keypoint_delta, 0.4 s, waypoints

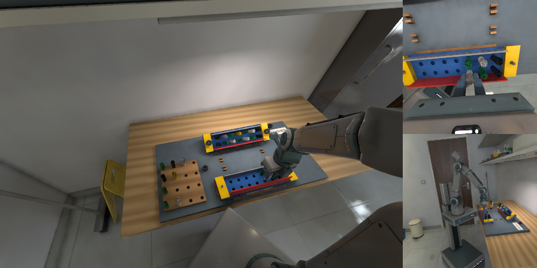R 275 568 259, 0 100 0, 97 0 23, 16. Base. Head 40 50. Camera 671, 0 77 64, 100 0 0

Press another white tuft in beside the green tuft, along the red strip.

R500525499516500504485500497 B500500500 E499500
